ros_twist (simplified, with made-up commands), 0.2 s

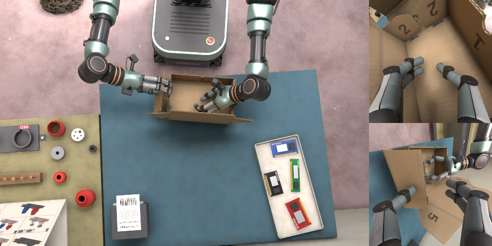R 621 -66 1002, 8 82 -57, 1 57 82, 61, tips 0 -40 145, 12 39 146, -12 39 147. L 630 73 887, 9 -68 -73, -85 33 -41, 25, tips 0 21 145, 12 -21 147, -12 -22 147. Base. Camera 900 31 2161, -15 -1 -99, -7 100 0

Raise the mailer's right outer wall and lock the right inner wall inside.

right_twist: {linear: {x: 0.008, y: 0.151, z: 0.001}, angular: {x: 0.11, y: -0.11, z: -0.10}}
right_gripper: {position: 0.062}
right_thumb: {thumb_x: 0.000, thumb_y: 0.000, thumb_z: 0.000}
right_index: {index_x: 0.000, index_y: 0.000, index_z: 0.000}
right_middle: {middle_x: 0.000, middle_y: 0.000, middle_z: 0.000}
left_twist: {linear: {x: 0.000, y: 0.002, z: 0.000}, angular: {x: 0.00, y: 0.00, z: 0.00}}
left_gripper: {position: 0.042}
left_thumb: {thumb_x: 0.000, thumb_y: 0.000, thumb_z: 0.000}
left_index: {index_x: 0.000, index_y: 0.000, index_z: 0.000}
left_middle: {middle_x: 0.000, middle_y: 0.000, middle_z: 0.000}
cmd_vel: {linear: {x: 0.000, y: 0.000}, angular: {z: 0.00}}
